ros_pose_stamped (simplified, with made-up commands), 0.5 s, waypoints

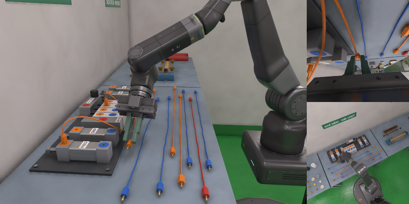R 579 247 859, 12 71 -70, -99 14 -2, 14. Base. Camera 457 857 1194, 9 -93 -34, -100 -9 -1
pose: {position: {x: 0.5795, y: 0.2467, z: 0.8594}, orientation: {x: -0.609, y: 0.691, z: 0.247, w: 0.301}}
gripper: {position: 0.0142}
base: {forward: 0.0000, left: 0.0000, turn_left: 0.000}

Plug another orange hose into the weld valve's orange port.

pose: {position: {x: 0.6252, y: 0.1719, z: 0.9924}, orientation: {x: -0.728, y: 0.671, z: 0.054, w: 0.131}}
gripper: {position: 0.0003}
base: {forward: 0.0000, left: -0.0002, turn_left: 0.000}
